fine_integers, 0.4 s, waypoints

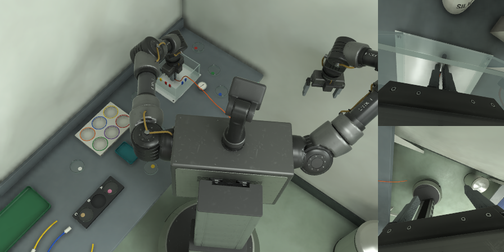R 434 -365 1091, 0 0 -100, 0 -100 0, 110. L 644 248 837, 0 0 -100, 84 -54 -1, 8. Base. Camera -490 101 2394, 49 3 -87, 8 -100 1
43357,-36468,109117,-31413,4,-3,11000,64409,24826,83738,-27550,-14979,4,844,0,0,0

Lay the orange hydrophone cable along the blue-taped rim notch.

43351,-36480,109115,-31414,4,-5,11000,64425,24818,83709,-27548,-14979,1,4244,0,0,-3
